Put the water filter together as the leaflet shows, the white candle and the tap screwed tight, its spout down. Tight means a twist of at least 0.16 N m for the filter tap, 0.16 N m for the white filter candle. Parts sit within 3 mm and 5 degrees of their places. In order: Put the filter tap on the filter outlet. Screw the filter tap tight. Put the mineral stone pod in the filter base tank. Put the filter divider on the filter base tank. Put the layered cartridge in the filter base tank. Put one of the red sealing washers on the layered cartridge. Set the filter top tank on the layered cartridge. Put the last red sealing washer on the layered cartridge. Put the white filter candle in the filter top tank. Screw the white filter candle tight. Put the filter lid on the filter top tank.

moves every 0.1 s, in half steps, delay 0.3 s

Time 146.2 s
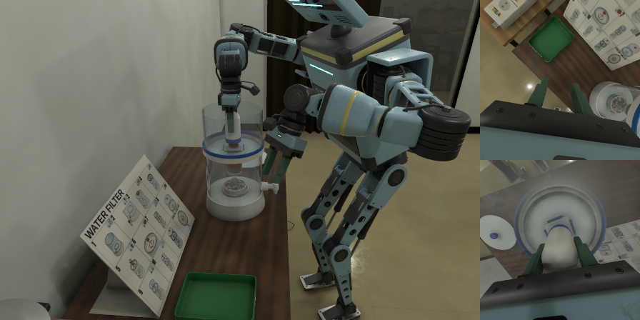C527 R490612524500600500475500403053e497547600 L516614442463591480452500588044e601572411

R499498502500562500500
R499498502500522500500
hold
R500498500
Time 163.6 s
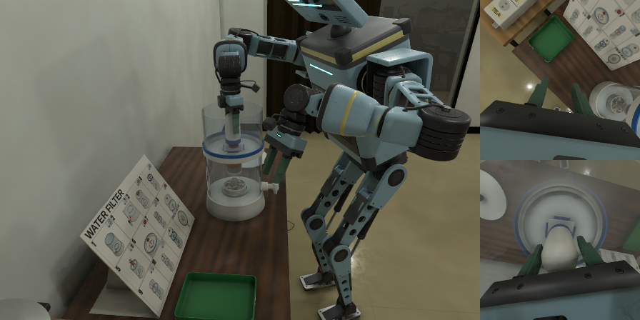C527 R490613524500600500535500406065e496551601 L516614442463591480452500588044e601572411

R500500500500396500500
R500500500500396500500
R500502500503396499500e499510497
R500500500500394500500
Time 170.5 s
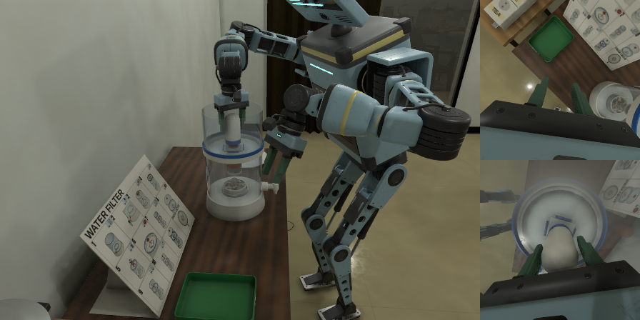C527 R490614524500600500414500449065e498546600 L516614442463591480452500588044e601571411

R500498500500396500500
R500500500500396500500
R500500500500396500500e497510501
R500502500500396500500
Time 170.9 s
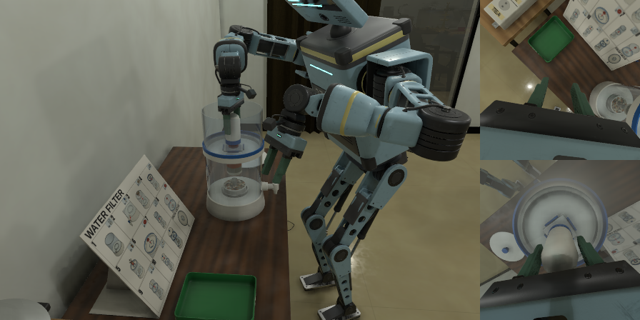C527 R490613524500600500460500409065e497549601 L516614442463591480452500588044e601572411

R500500500500396500500
R500502500501396498500
R500500500501396498500e498510499
R500500500500396500500
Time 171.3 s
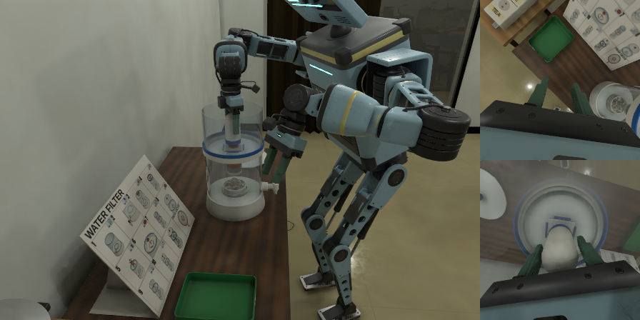C527 R490613524500600500544500410065e496552601 L516614442463591480452500588044e601572411

R500500500500396500500
R500500500500396500500e499508497
R500500500500396500500
R500500500500396500500
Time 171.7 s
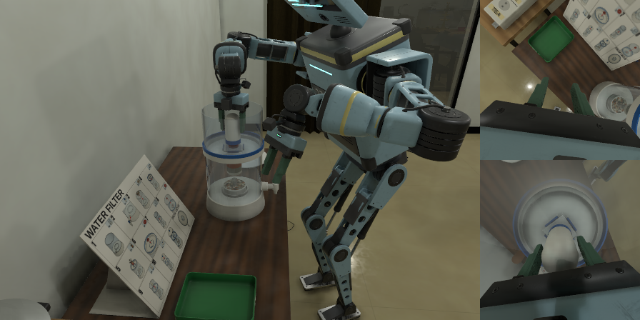C527 R490613524500600500594500467065e495555601 L516614442463591480452500588044e601572411

R500502500500396500500e498508499
R500500500500396500500
R500500500500396500500
R500500500500396500500e500506500
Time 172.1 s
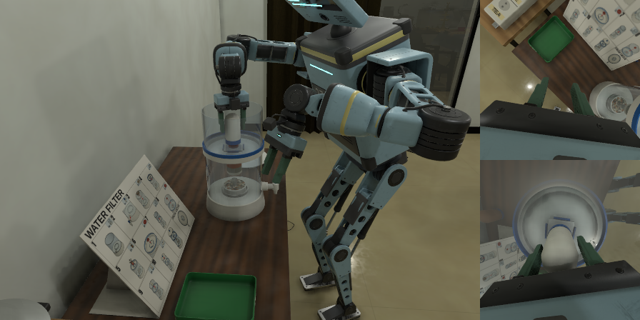C527 R490614524500600500590500543065e495558601 L516614442463591480452500588044e601572411

R500500500500396500500
R500500500500396500500
R500502500500396500500e498506499
R500500500500396500500
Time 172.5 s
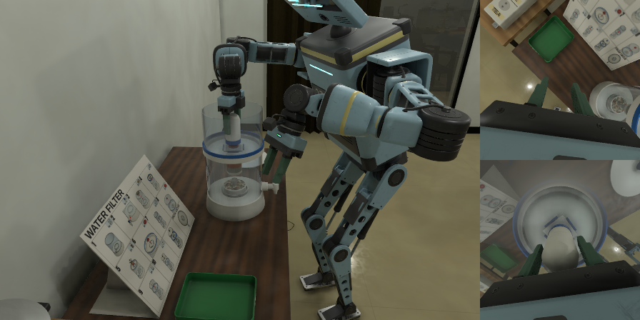C527 R490614524500600500543500590065e495559601 L516614442463591480452500588044e601572411

R500498500500396500500
R500498500500396500500e500502500
R500502500501396498500
R500500500501404498500
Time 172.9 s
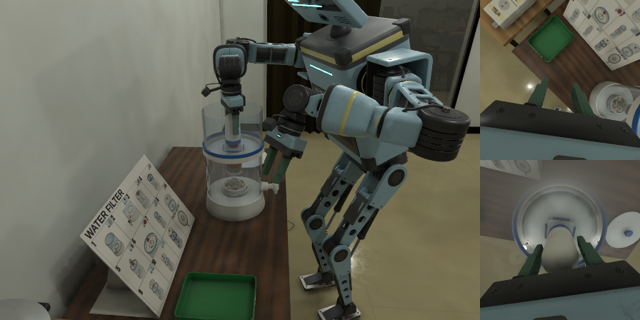C527 R490614524500600500468500595065e494561601 L516614442463591480452500588044e601572411

R500500500500440500500
R501500498500478500500
R500500500500496500500
R500500500500500500460
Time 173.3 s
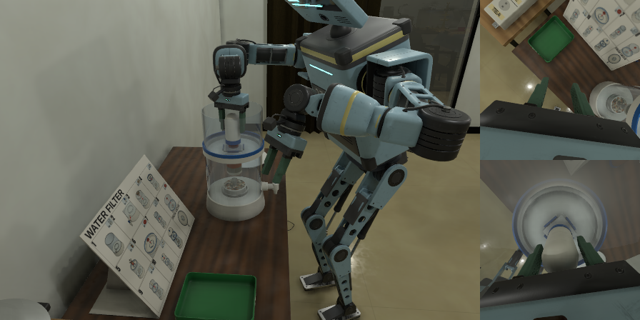C527 R490614525500600500408500538065e494562601 L516614442463591480452500588044e601572411

R500500500500500500460
R500500500500500500460
R500500500500500500490
R500500500500504500490
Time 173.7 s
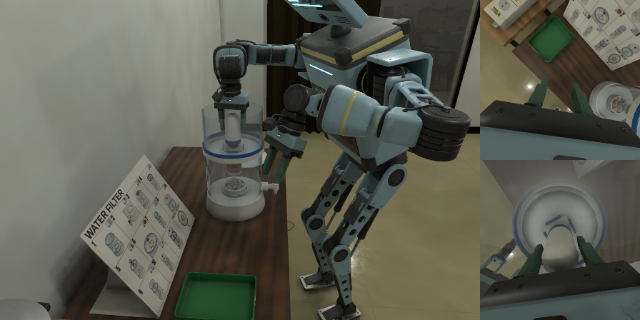C527 R490614524500600500404500528065e494562601 L516614442463591480452500588044e601572411

R500502500500518500490
R500506500500536500500e501494503
R500506500499564502500
R500506500499590502500
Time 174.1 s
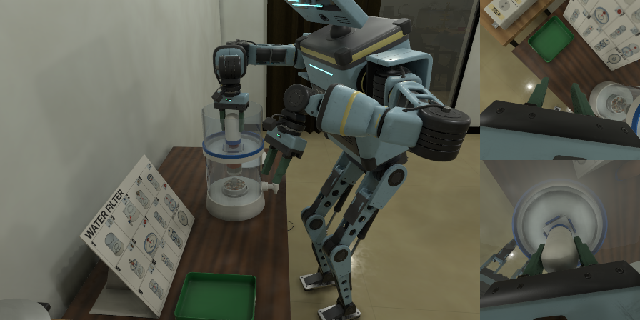C527 R490614525500600500404500529053e494562601 L516614442463591480452500588044e601572411

R500506500499602502500e499496502
R500506500499604502500
R500506500499604502500
R500506500501604503500e501492503
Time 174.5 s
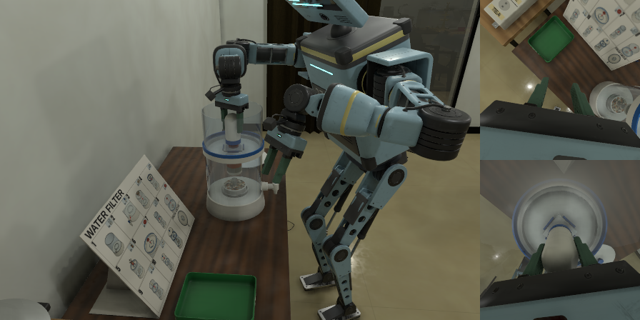C527 R490614525501600500426500568053e494562601 L516614442463591480452500588044e601572411

R500506500501604503500
R500506500501604503500
R500506500501604503500e501492496
R500504500501604503500
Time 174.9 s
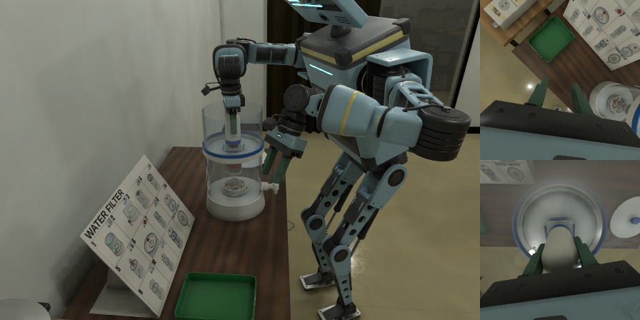C527 R490614525501600500494500600053e494560602 L516614442463591480452500588044e601572411

R500504500502604501500
R500504500502606501500e501490496
R500504500502606501500
R500504500502604501500
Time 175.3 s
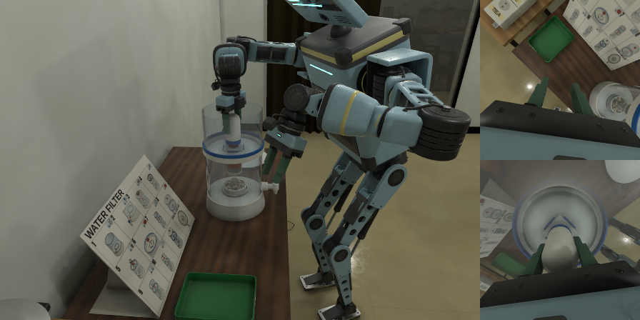C527 R490614525501600499558500582053e495559602 L516614442463591480452500588044e601572411

R500504500502604501500e502490494
R500504500502598501500
R500504500502562501500
hold
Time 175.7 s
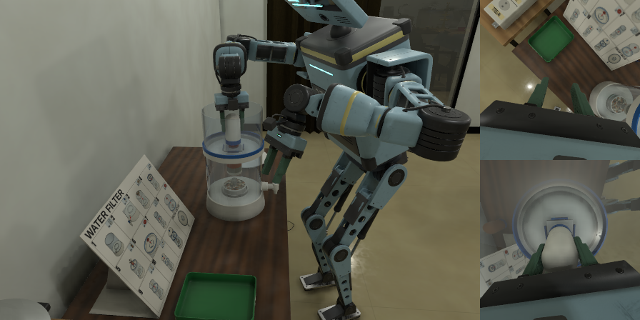C527 R490614525500600499598500518053e495557602 L516614442463591480452500588044e601572411

R497504501503508499500
hold
hold
R499504502503502499515
